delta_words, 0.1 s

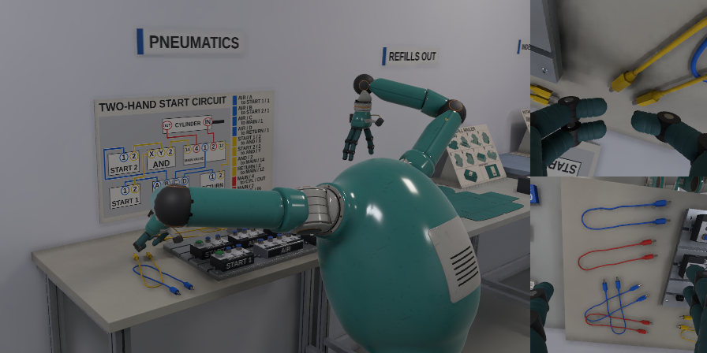R 335 379 1936, 0 100 0, -66 0 -75, 126, tips 0 -75 146, 12 74 147, -12 74 147. L -335 599 1588, -44 77 46, -55 18 -82, 21, tips 0 20 129, 12 -18 130, -12 -18 130. Base. Camera 1489, 0 24 97, 100 -2 0

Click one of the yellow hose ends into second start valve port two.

R right 0 L left 1 down 23 near 1 ccw 1 close 1t500500500i500500500m500500500
